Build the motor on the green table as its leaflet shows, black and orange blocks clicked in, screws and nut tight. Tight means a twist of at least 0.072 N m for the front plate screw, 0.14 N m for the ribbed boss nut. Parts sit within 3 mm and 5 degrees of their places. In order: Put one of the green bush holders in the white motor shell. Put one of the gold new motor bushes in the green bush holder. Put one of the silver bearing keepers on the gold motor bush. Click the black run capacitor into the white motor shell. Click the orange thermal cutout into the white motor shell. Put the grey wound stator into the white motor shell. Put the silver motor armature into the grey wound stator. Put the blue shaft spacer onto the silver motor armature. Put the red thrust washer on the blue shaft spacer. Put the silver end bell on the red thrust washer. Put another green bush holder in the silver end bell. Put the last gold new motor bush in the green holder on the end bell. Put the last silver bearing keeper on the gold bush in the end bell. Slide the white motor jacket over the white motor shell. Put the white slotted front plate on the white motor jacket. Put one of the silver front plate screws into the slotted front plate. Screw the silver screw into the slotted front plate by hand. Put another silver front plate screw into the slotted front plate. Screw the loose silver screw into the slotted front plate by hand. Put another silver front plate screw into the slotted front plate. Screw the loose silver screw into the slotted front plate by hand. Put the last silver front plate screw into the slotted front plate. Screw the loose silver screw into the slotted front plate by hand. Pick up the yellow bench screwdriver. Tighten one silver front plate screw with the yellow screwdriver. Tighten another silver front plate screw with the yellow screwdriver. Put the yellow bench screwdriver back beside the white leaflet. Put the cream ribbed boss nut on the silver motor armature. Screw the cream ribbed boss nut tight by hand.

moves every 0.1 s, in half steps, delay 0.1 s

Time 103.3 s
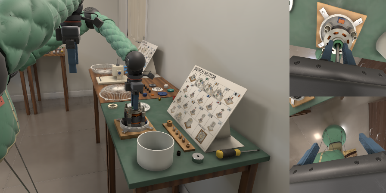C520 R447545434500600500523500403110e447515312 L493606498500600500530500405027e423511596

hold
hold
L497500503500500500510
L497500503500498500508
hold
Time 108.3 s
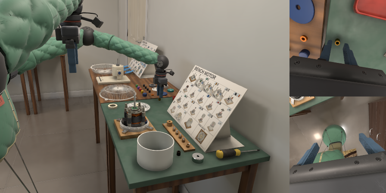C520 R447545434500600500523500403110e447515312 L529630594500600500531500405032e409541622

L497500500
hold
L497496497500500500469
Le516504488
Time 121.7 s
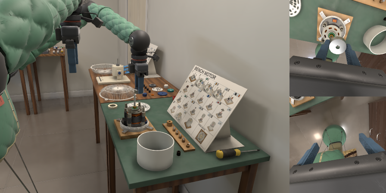C520 R447545434500600500523500403110e447515312 L496584496500600500531500405043e418501594

L488498511
hold
L497498503
L497496503
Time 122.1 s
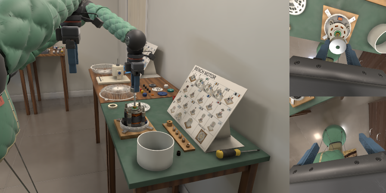C520 R447545434500600500523500403110e447515312 L494584498500600500531500405043e417501596

hold
hold
L497516500
L497536500
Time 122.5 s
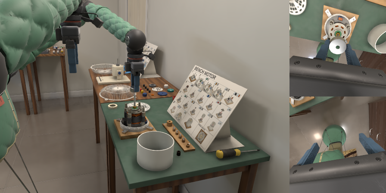C520 R447545434500600500523500403110e447515312 L494584499500600500531500405043e417502596

L498542501
L497536503
L496538501e517520496
L496540501e519520494
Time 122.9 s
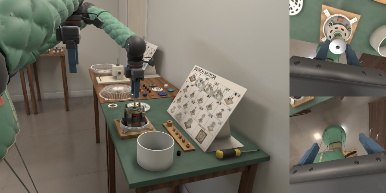C520 R447545434500600500523500403110e447515312 L493593498500600500531500405043e420506596

L498548501e522526494
L498554501e524532497
L498544501e520528496
L497528503
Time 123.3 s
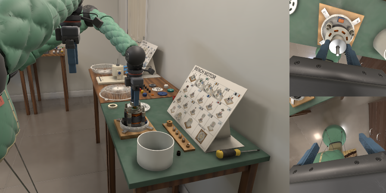C520 R447545434500600500523500403110e447515312 L494603498500600500531500405043e423510596

L497514503
L496510501
L497506500
hold
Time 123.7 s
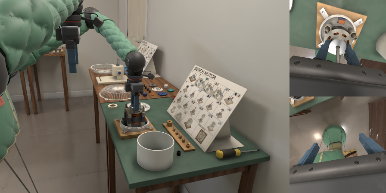C520 R447545434500600500523500403110e447515312 L493607498500600500531500405043e423511596

hold
L498504501500500500510
L498504501500500500508
hold
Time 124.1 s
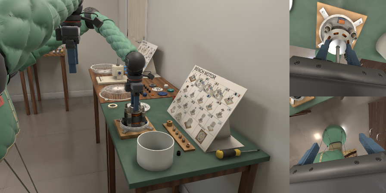C520 R447545434500600500523500403110e447515312 L493607498500600500531500405053e423511595

hold
hold
L496494501
hold
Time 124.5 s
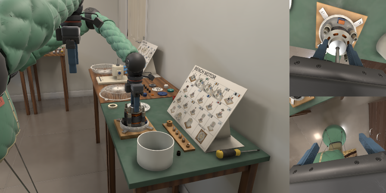C520 R447545434500600500523500403110e447515312 L494608498500600500531500405051e423511596

hold
hold
L498464501
L497430503e489478499
L497410503e485470498
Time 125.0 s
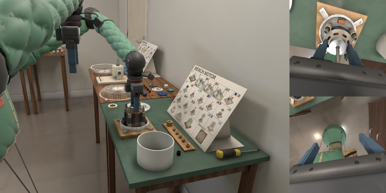C520 R447545434500600500523500403110e447515312 L494603498500600500531500405051e421508596

L497412497e488472492
L509422474e506478473
L518438447500500500475e529482451
L527466421e550490430
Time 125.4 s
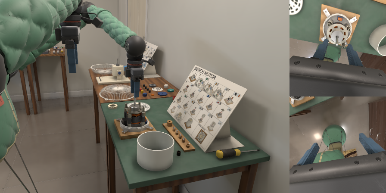C520 R447544434500600500523500403110e447515312 L495587495500600500531500405051e421502591

L532496409e562502419
L534516402e568514411
L533526404e567522412
L533532404e566528411
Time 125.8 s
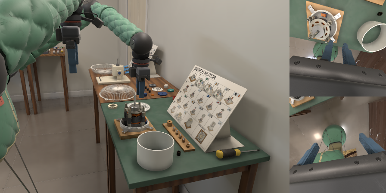C520 R447545434500600500523500403110e447515312 L502587476500600500531501405026e433502574

L532532409e561530412
L532534406e560534408
L532534406e555536407
L532534406e553540406
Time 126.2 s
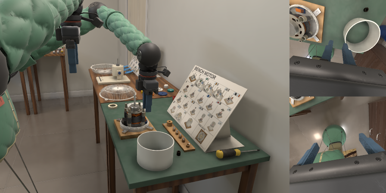C520 R447545434500600500523500403110e447515312 L509594456499600500531501405026e443506556

L532534406e551544403
L532532409e545544402
L530534410e541548404
L528530417e536548407
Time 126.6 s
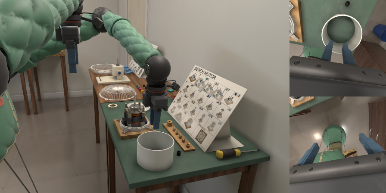C520 R447545434500600500523500403110e447514312 L516602436499600500531501405026e451513537

L525526428e528544420
L518516450
L507506475
L501500492
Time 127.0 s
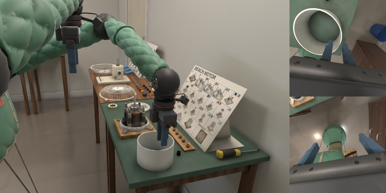C520 R447545434500600500523500403110e448514313 L521607423500600500531501405026e455518526

hold
L498496501
hold
hold
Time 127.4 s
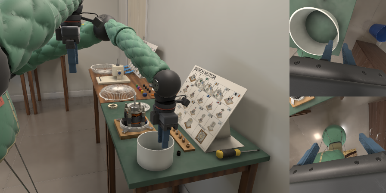C520 R447545434500600500523500403110e447514313 L521607422500600500531500405026e455518525

hold
L497520503
L497540503
L496554501
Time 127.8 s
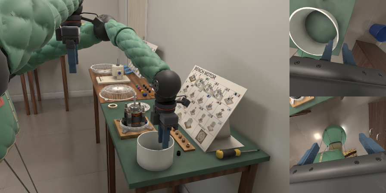C520 R447545434500600500523500403110e447514313 L521610422500600500531500405026e456521525

L497548500e514536485
L497534500
L497514500
hold
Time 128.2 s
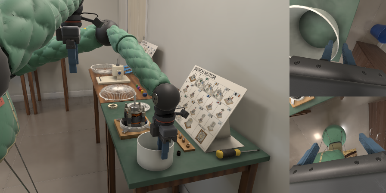C520 R447545434500600500523500403110e448514313 L521619422500600500531500405026e457524525

hold
L497496503500500500474
hold
hold
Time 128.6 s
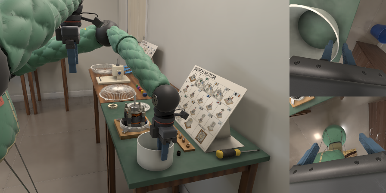C520 R447545434500600500523500403110e448514313 L521619422500600500531500405016e457524525

hold
hold
hold
L498478501
L497454503
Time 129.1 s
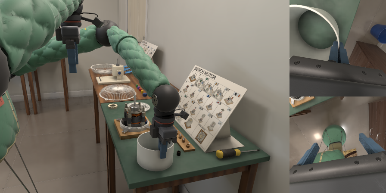C520 R447545434500600500523500403110e447514313 L521619422500600500531500405003e457524525

L494424511e491478505
L488406523e485464516
L483400544e479458537
L476410564e477460552
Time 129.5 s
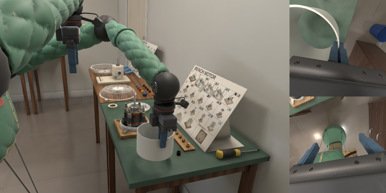C520 R447545434500600500523500403110e448514313 L520604425500600500531500405003e453514531

L469420574e473464563
L471426576e473468563
L469426577e470468563
L469426577e469472564
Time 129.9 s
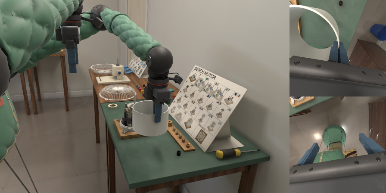C520 R447545434500600500523500403110e447514312 L515588440500600500531500405003e445504546

L469426577e467474563
L468430579e465478563
L466440583e463482567
L464452593e461490574
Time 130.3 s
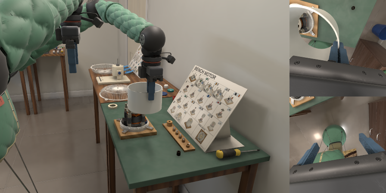C520 R447545434500600500523500403110e447515312 L508574456500600500531500405003e436497561

L462468599e461496580
L462490599e462506578
L466518588e471516570
L473544569e485528556
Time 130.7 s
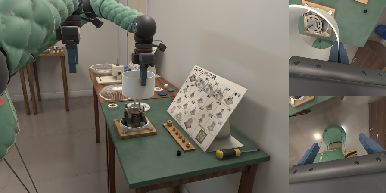C520 R447545434500600500523500403110e447515312 L501570475500600500531500405003e426496579

L483558539e504532529
L493560517e516532510
L496552501e521528497
L497544500e520526496
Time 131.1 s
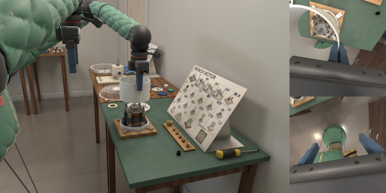C520 R447545434500600500523500403110e447515312 L499582482500600500531500405003e427501583

L497530503
L497514503
L497504503
hold
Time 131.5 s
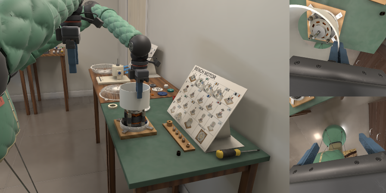C520 R447545434500600500523500403110e447515312 L499588482500600500531500405003e428503583

hold
hold
L498528501
L497560503e524534495
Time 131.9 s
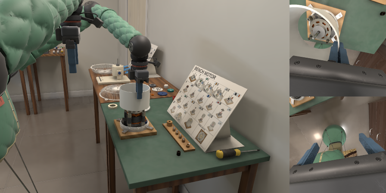C520 R447545434500600500523500403110e447515312 L499590482500600500531500405003e428504583

L497580503e529542493
L498576501e527538492
L497562500
L497544500
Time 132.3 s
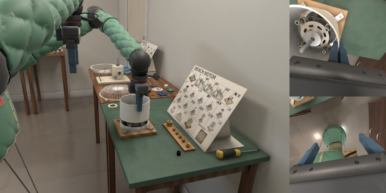C520 R447545434500600500523500403110e447515312 L499606482500600500531500405003e432510583

L497528503
L497518503
L497506503
hold
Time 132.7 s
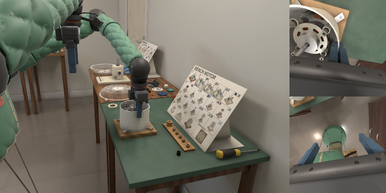C520 R447545434500600500523500403110e447515312 L499610482500600500531500405003e434513583

hold
L498500501500500500511
hold
hold
hold
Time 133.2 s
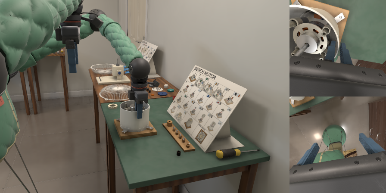C520 R447545434500600500523500403110e447515312 L499611482500600500531500405014e434513583

hold
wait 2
L496468501
L497436503e490480498
L498408507e480466501
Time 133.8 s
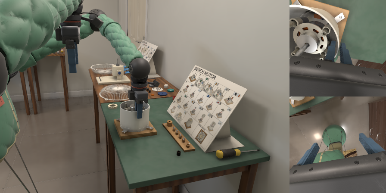C520 R447545434500600500523500403110e447515312 L499607482500600500531500405014e432510583

L496398517500500500536e475466508
L496402541e467474526
L496418565e460486543
L494456590e459506557
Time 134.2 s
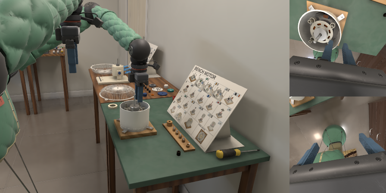C520 R447545434500600500523500403110e447515312 L498587488500600500531500405048e424503589

L495484607e457518567
L494512614e458528568
L492524610e460532564
L493540602e468540557
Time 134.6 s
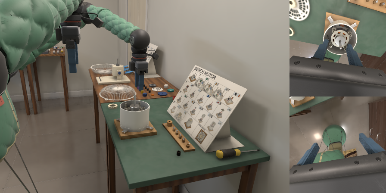C520 R447545434500600500523500403110e447515312 L498586510500600500531500405050e413507604

L493552596e472546553
L493562596e474550552
L495564597e474550549
L493564596e474548546
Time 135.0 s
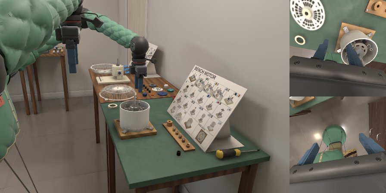C520 R447545434500600500523500403110e447515312 L497597530500600500531500405050e405515615

L494564593e476550542
L495564592e475546538
L495562589500502500500e476546534
L495558579e481544530
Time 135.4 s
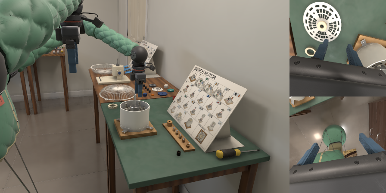C520 R447545435500600500523500403110e447515312 L496611549500600500531500405050e398524625

L495552568e486536523
L496542541
L496526517
L498508501502500499500
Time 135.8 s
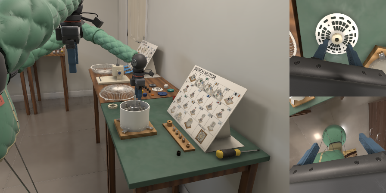C520 R447545435500600500523500403110e447515312 L495622561500600500530500405050e395529628

L499500498
hold
hold
hold
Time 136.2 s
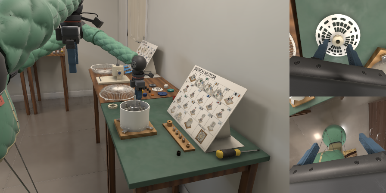C520 R447545435500600500523500403110e447515312 L495622561500600500530500405050e395529628

hold
hold
L499496498
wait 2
L499498498
hold
L499506498
L497520500
L497532500
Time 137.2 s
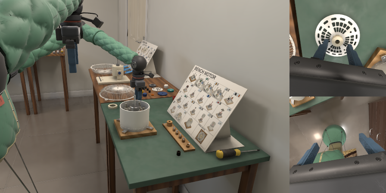C520 R447545434500600500523500403110e447515312 L496623560500600500530500405050e396530628

L497536500
L497528500
L497516500
L496506498
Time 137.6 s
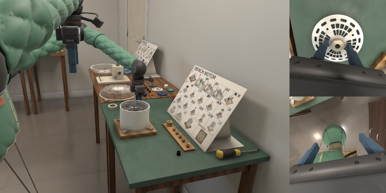C520 R447545435500600500523500403110e447515312 L495630561500600500530500405050e397533629

hold
hold
L500496500500500500460
L500496500500500500460
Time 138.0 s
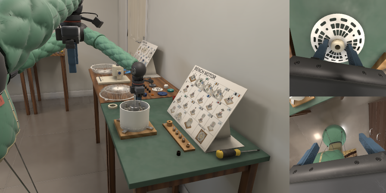C520 R447545435500600500523500403110e447515312 L495631560500600500530500405050e397534629

L499498498500500500460
L497498500500500500466e510498494
hold
hold
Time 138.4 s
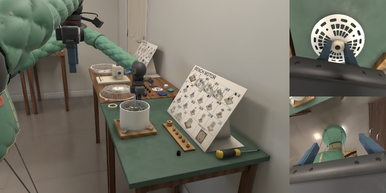C520 R447545435500600500523500403110e447515312 L495631561500600500530500405034e397533628

hold
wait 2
L499478498
L497454497
L498422489e499476493
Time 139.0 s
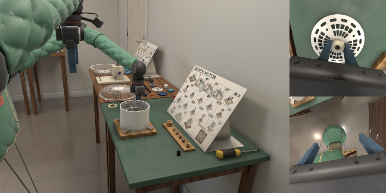C520 R447545435500600500523500403110e447515312 L495627560500600500530500405034e396531628

L497400476e501462486
L498394452e513454475
L497404433e525456468
L498412422500500500500e531456462
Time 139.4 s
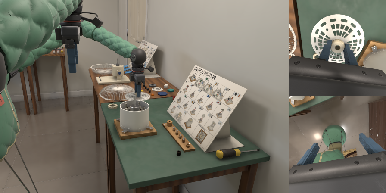C520 R447544435500600500523500403110e447515312 L495607551500600500530500405034e396522625

L496416419e532460461
L495418415e536460456
L493422410e540460452
L494434407e542460448
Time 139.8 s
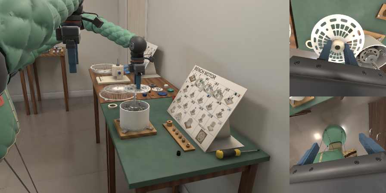C520 R447545434500600500523500403110e447515312 L494591534500600500530500405034e401512617

L495442400
L496462395
L496476392e557478434
L495490400500498500500e555482436
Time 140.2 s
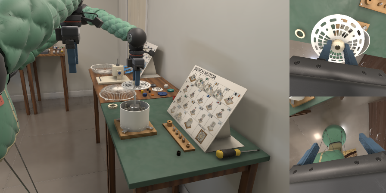C520 R447545434500600500523500403110e447515312 L494583512500600500530500405034e410505605

L493494413e549488444
L494498441e537498460
L497498466
L498496489
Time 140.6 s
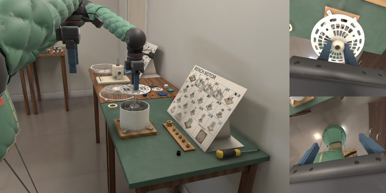C520 R447545434500600500523500403110e447515312 L494583499500600501531501405034e417502596

hold
hold
hold
hold
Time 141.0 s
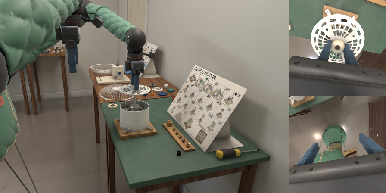C520 R447545434500600500523500403110e447515312 L494582498500600500531500405034e417502596

hold
L495498504
hold
hold
hold
